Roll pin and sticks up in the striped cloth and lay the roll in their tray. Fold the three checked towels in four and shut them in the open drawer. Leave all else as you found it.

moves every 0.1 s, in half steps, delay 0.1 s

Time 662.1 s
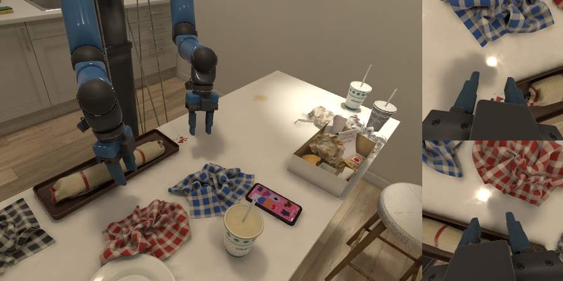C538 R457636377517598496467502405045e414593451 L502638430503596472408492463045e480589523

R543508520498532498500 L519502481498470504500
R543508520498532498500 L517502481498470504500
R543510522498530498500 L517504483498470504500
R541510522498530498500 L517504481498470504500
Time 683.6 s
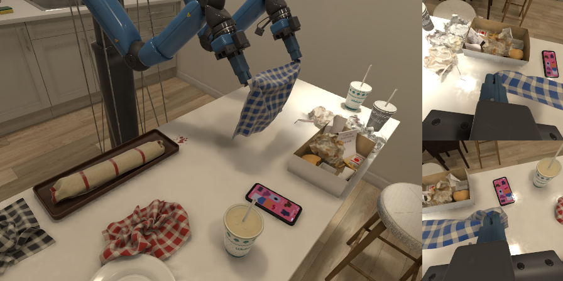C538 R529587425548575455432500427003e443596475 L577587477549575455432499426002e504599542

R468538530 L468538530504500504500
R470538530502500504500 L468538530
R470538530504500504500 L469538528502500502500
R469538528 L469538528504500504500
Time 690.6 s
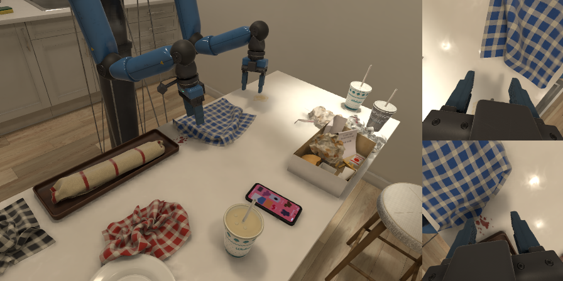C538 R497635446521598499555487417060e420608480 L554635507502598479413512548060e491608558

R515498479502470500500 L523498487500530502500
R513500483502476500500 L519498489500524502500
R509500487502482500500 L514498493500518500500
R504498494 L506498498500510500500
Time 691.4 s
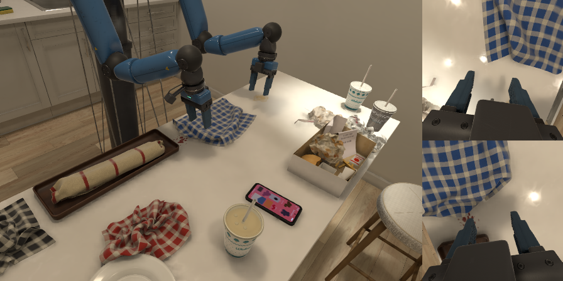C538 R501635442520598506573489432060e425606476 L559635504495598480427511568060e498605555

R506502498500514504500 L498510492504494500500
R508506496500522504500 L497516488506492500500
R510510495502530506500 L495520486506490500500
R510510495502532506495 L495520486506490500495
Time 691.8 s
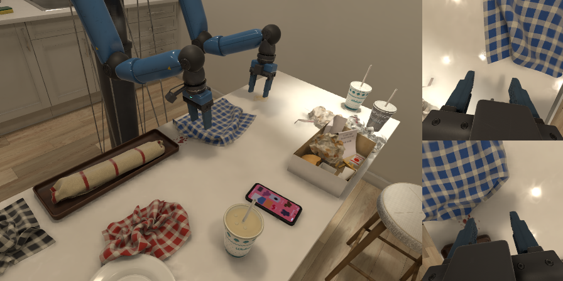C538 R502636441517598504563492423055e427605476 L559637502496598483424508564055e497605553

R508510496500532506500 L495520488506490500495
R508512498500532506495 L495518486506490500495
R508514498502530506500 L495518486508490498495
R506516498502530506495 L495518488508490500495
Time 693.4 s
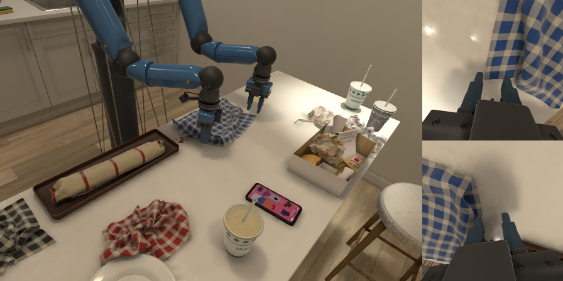C538 R506652440500600500481500402032e434601474 L556652496499600499410500543032e497604548

R498528502500500500500 L500512502
R498520504 L500510500
R500510504 L500510500
R500504508 L500510500
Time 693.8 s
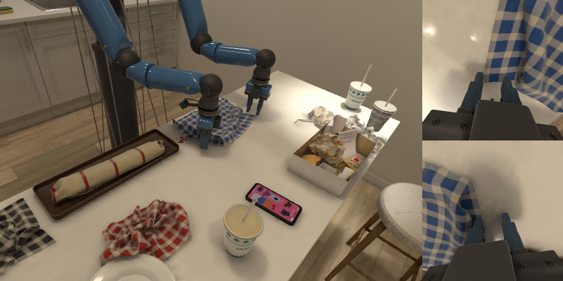C538 R506658441500600500481500402032e434601475 L556655496499600499410500543032e496604548

R503502510 L500510500
R503500512 L498508500
R503500516 L498508500
R503502518 L500508500
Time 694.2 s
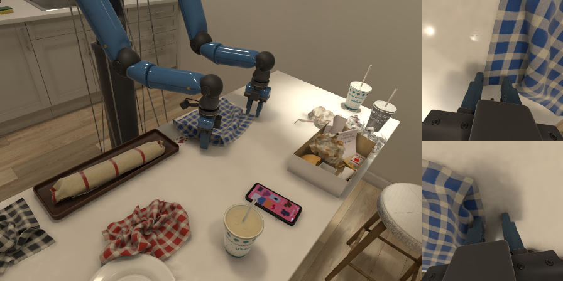C538 R507658443500600500481500402032e434602476 L556657496499600499410500543032e496604548

R503500518 L500508500
R503500514 L500506500
R503500512
hold
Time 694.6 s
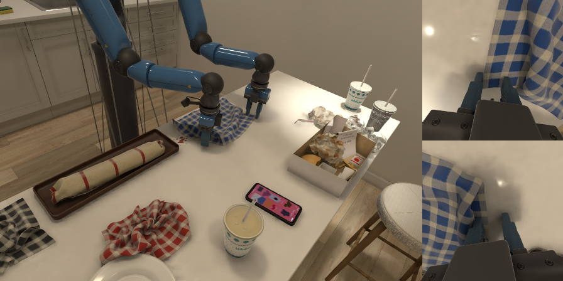C538 R507659446500600500481500402032e434602477 L556659496499600499410500543032e496604548

L500500500
hold
hold
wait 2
R500502500 L500502500
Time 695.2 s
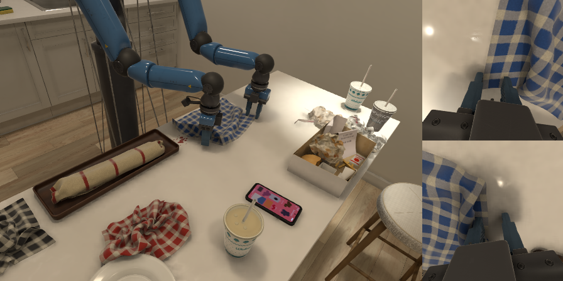C538 R508659447500600500481500402032e434602477 L556659496499600499410500543032e496604548

R500504500 L500506500
R500504500 L500510500
R500504500 L500510500500500500497
R500504500 L500512502500500500509
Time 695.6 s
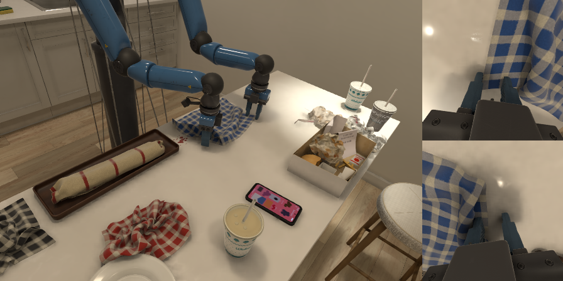C538 R507659447500600500481500402032e434602477 L556659496499600499410500543033e496604548

R500504500500500500495 L500512500500500500505
L500510500
R502506500
R502506500500500500505
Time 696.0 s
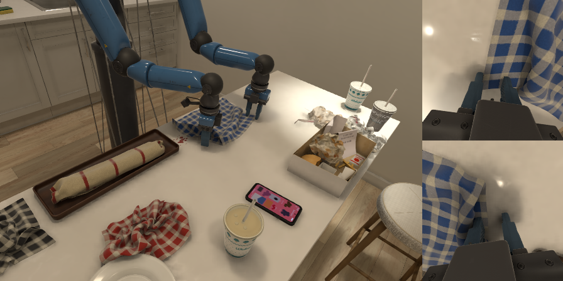C538 R507659447500600500481501402027e434602477 L556659496499600499410500543032e497604548

hold
R500504498 L500510502500500500508
hold
L500510500
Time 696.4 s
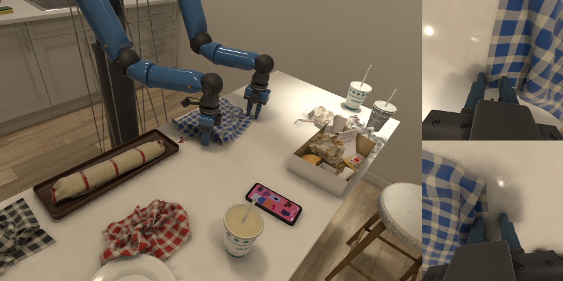C538 R507659447501600501481501402027e434602477 L556659496499600499410500543026e496604548

R502506498498500502495 L500510500500500500495
hold
R500506498500500500495 L500508500500500500495
R500504496
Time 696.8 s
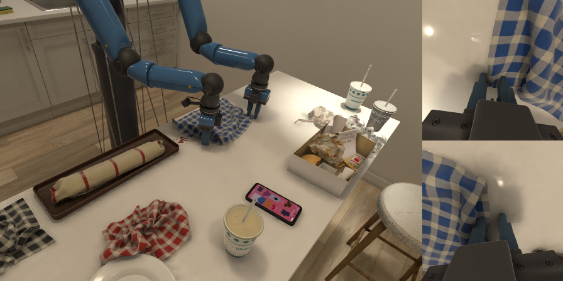C538 R507659447500600500481500402017e434602477 L556659496499600499410500543017e496604548

R500504494500500500495 L500510500502500498495
hold
R500504496498500500497 L500510502500500500497
hold
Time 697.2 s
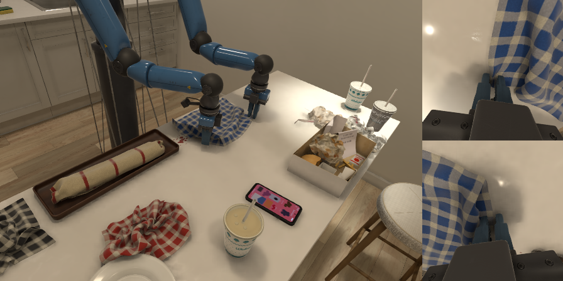C538 R507659446500600501481501402009e434602477 L556659496500600500410500543010e496604548

R502506496500500500497 L502510500500500500497
hold
R500506496498500500497 L502510500500500500497
hold
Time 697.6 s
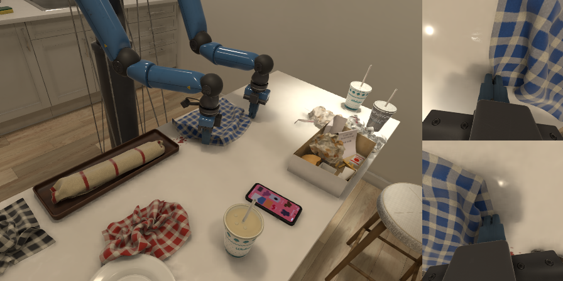C538 R507659446501600501481501402000e434602477 L556659496500600500410500543003e496604548

R500506496500500502500
hold
hold
L500510500500500500505
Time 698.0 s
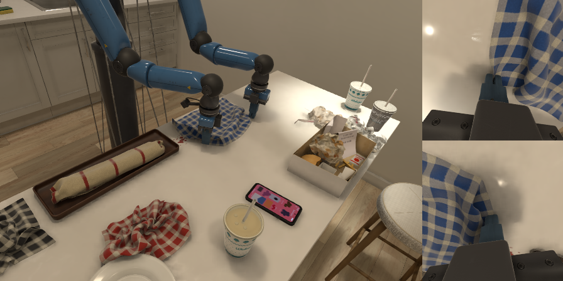C538 R507659446500600500481500402000e434602477 L556659496500600499410500543003e496604548

hold
hold
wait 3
R502500496498496498500 L502506500
R502494492498494498500 L502498500500502500500
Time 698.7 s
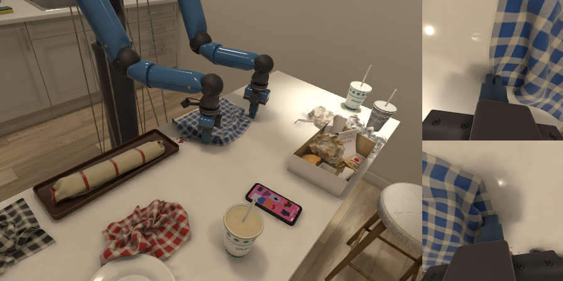C538 R507659446500600500481500402000e434602477 L556659496500600499410500543003e496604548

R501484488498490498500 L502490498498504498500
R501476488498486498500 L504480498498504498500
R501474488498486498500 L504474498498506498500
R501474488496486498500 L504472498498506496500
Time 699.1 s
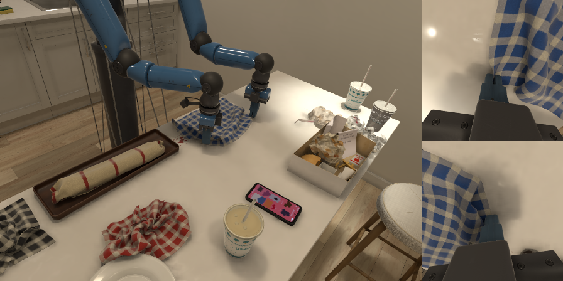C538 R508656443501600499490499401000e434602476 L557657495501600498411501546003e496604548

R503474490496480496500 L504476498496506496500
R504476492496476496500 L506476496496506496500
R505478490496474498500 L508476496498508496500
R505478490494474498500 L508478496498508496500
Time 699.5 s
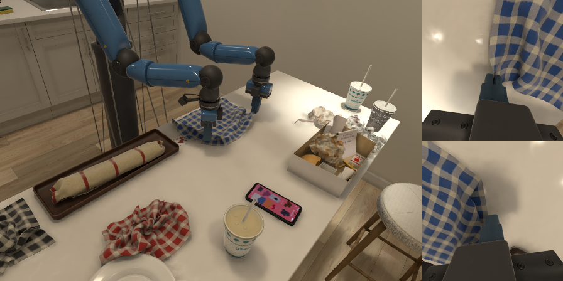C538 R508650441504600496506496400000e434602476 L558651495504600496414505550003e496604548

R506482494496478498500 L506482496498506496500
R504488498498484498500 L504486498498504496500
R502494498498492498500 L502494500498502498500
L500498500
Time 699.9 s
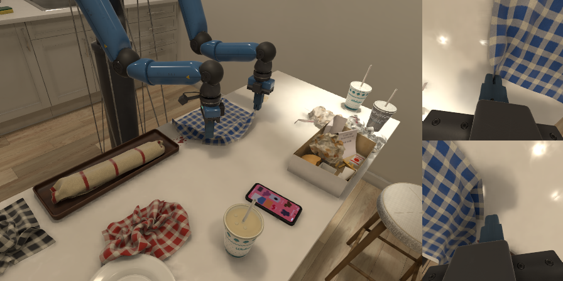C538 R510647439507600494520493402000e434601476 L559647494506600494416508554003e496604548

hold
hold
R500500500500508500536
R500498500502516500500
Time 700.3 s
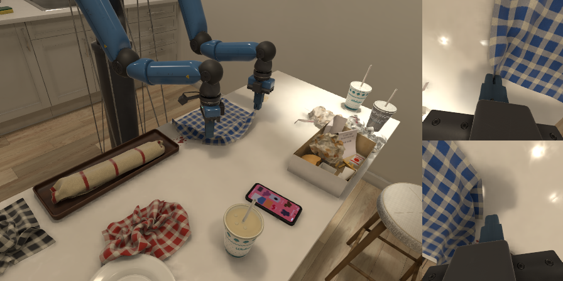C538 R509647439507600494520493402000e434602476 L559647494506600494416509554003e496604548

R500498502502524500500 L500500500
R498500500502530500500
R498500500502532500500
R498500500502534500500
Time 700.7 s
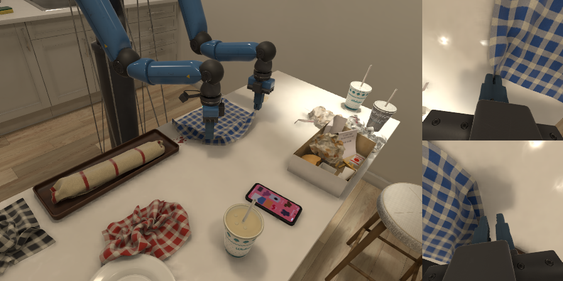C538 R509647439505600494497494400029e434601475 L560647494506600494416509554003e496604548

R498500502502534502500
R498500502502534502500
R498502502502534500500
R498502502502532500500
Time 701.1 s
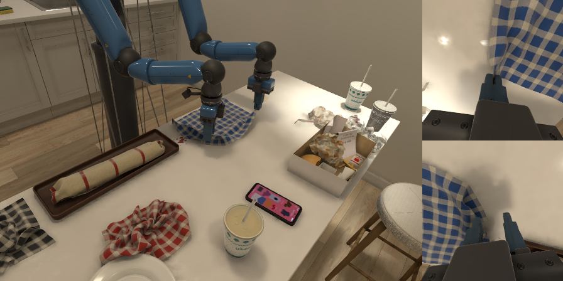C538 R509647440503600495471496404036e435601475 L560647494506600494416509554003e496604548

R498500502502532500500
R498500500502534500500
R498500500502534500500
R498500502502534500500
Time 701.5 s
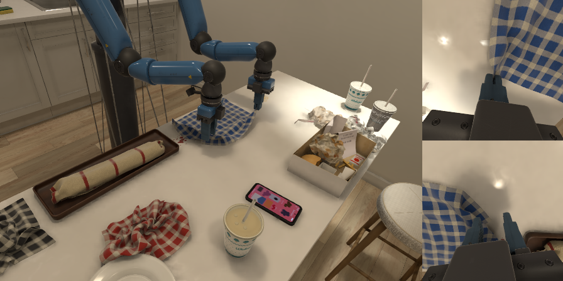C538 R509647440502600495448497415036e435601475 L560647494506600494416509554003e496604548

R498500502502534500500
R498502502502532500500
R498502502502532500500
R498502502502534500500
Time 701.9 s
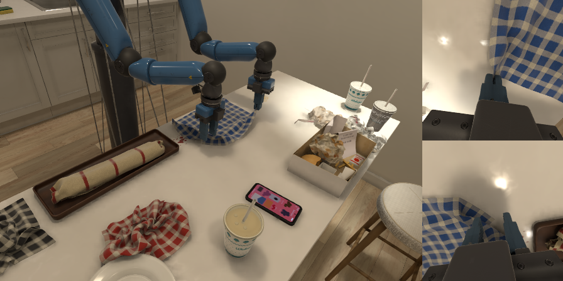C538 R508648440501600497428498431036e436600475 L560647494506600494416509554003e496604548

R498502502502534500500
R496502502502534500500
R496502502502534500500
R498502504502532500500
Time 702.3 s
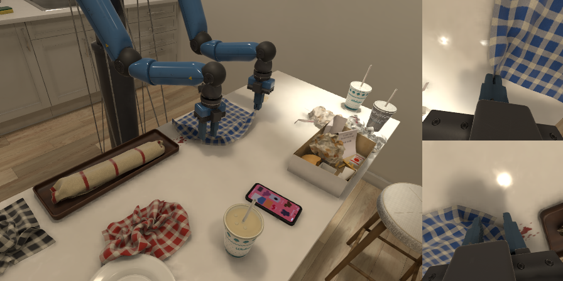C538 R508648441500600498412499452036e436600475 L560647494506600494416509554003e496604548

R498502504502532500500
R498502502502534500500
R496504502502534500500
R498506502502532500500
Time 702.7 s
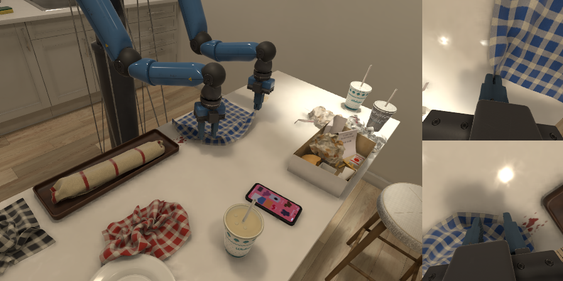C538 R507649441500600499403500476036e435601475 L560647494506600494416509554003e496604548

R498512504502528500500
R500518506500524500500
R500524508500522500500
R500526508500518498500
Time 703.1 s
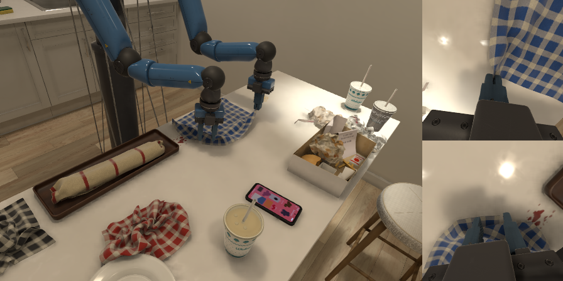C538 R507653442500600500400500496036e435601475 L560647494506600494416509554003e496604548

R498524508500510498500
R498522506500504500500
R500518504
R500512502
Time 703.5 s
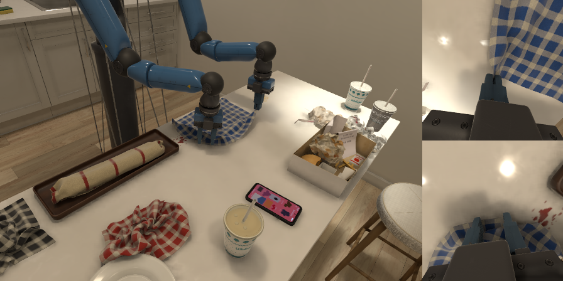C538 R507658444500600500400500501036e434601476 L559647494506600494416509554003e496604548

hold
hold
hold
R500500500
R500502500
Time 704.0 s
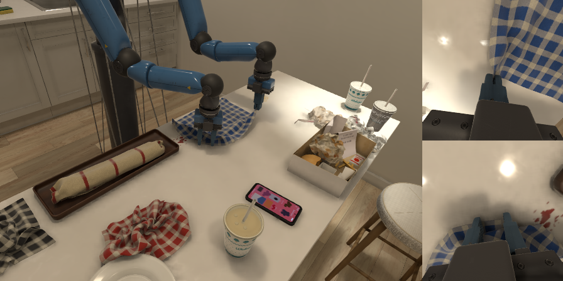C538 R507659444500600500400500501036e434601476 L560647494506600494416509554003e496604548

hold
R500502500
hold
hold
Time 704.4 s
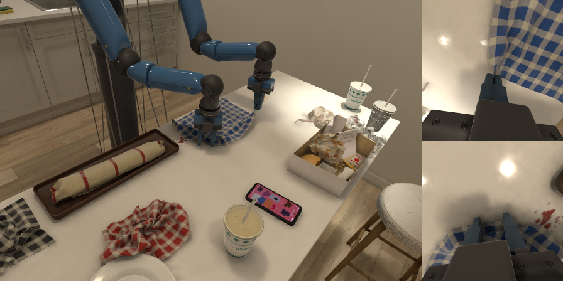C538 R507659444500600500400500501036e434601476 L560647494506600494416509554003e496604548

R500502500500500500495
hold
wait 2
R498504500500500500497
hold
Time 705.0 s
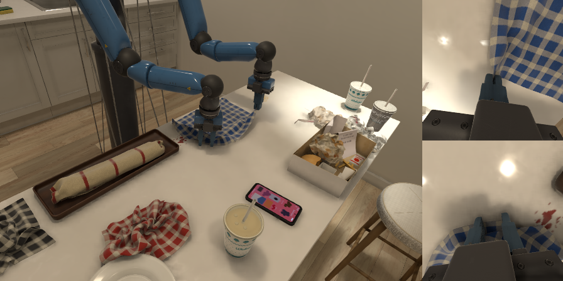C538 R507660444500600500400500501028e434601476 L560647494506600494416509554003e496604548

hold
R498502500
R498502500500500502495
R500504500
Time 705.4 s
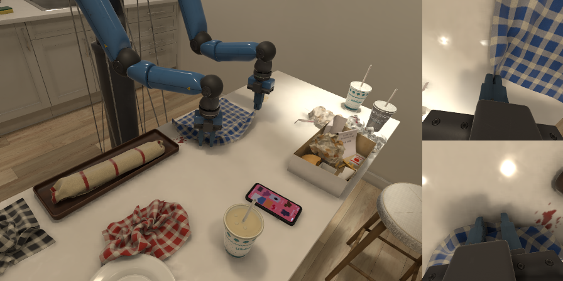C538 R507660444500600500400500501023e434601476 L559647494506600494416509554003e496604548

hold
R498504500
R498504500500500500495
hold
hold
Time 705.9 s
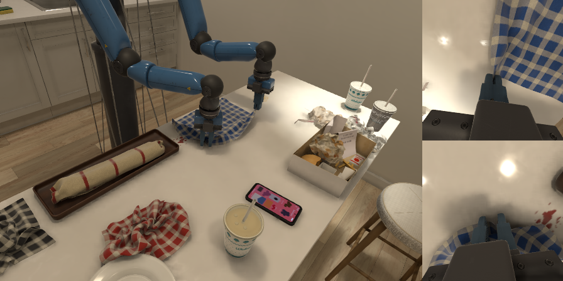C538 R507660444501600500400501501018e434601476 L559647494506600494416509554003e496604548

hold
R498504500500500502495
hold
R498502500500500500497
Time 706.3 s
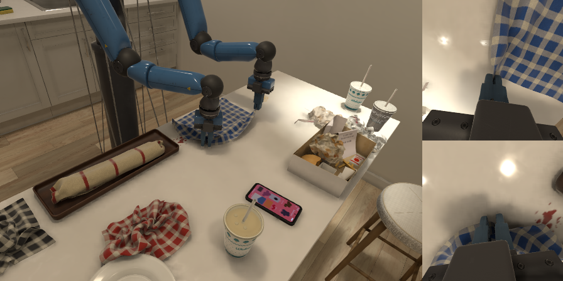C538 R507660444500600500400500501013e434601476 L559647494506600494416509554003e496604548

R498504500
hold
hold
R498504500500500502497
hold
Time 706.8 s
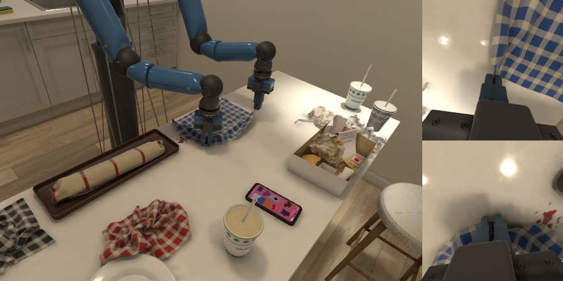C538 R507660444501600500400501501006e434601476 L559647494506600494416509554003e496604548

hold
hold
R498504500500500500497
hold
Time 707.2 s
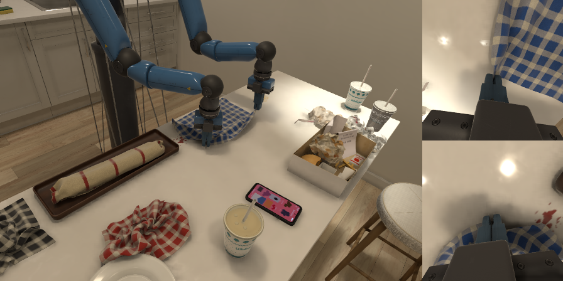C538 R507660444500600501400500501003e434601476 L559647494506600494416509554003e496604548

hold
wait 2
R498506500498500502505
hold
R498504500
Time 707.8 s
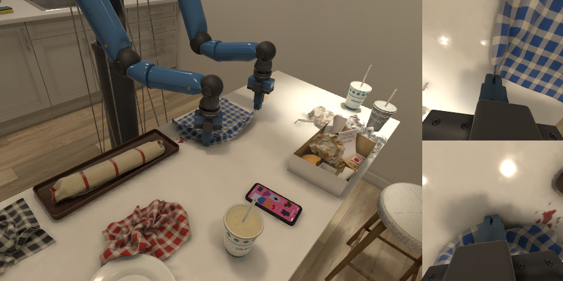C538 R507660444500600500400500501003e434601476 L559647494506600494416509554003e496604548

hold
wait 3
R500500496500496500500 L502498498500502500500
R501494490500492498500 L504494496500504500500
R503484482498488498500 L506492496500504500500
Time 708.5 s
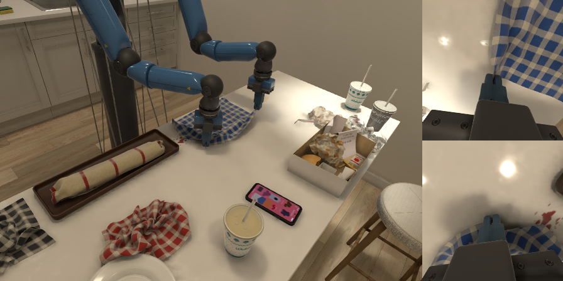C538 R507659443501600500400501498003e434601476 L560647493506600493417509555003e497604548

R503476480496486498500 L506490496500506498500
R503474484496484498500 L506488496
R505472486496482496500 L504486496498504496500
R507472488494480496500 L504486498
